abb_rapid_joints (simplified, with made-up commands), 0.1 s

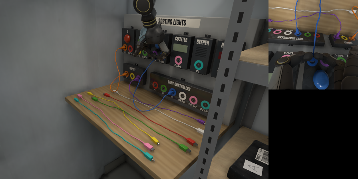R joints -24 50 -29 97 -107 -25 27, 880 71 244, 44 10 -89, -15 99 4, 1, tips 0 -13 156, 30 121 160, 0 11 160, -30 122 160. Torso joints 741. Camera 255 -535 447, 57 71 -40, 79 -62 3
MoveAbsJ [-24.0,50.4,-29.1,96.8,-107.3,-24.8,26.9], v10, fine, tool0;
g_MoveTo 1.5;
Set_thumb [0.0,-13.5,156.2];
Set_index [30.3,121.4,160.0];
Set_middle [0.0,11.3,159.6];
Set_ring [-30.3,121.6,159.8];
Set_torso [741.1];

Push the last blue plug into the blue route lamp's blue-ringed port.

MoveAbsJ [-24.1,51.7,-29.8,94.6,-108.2,-25.8,28.6], v100, fine, tool0;
g_MoveTo 4.1;
Set_thumb [0.0,-14.6,158.5];
Set_index [30.3,126.4,156.0];
Set_middle [0.0,12.9,160.4];
Set_ring [-30.3,125.5,156.2];
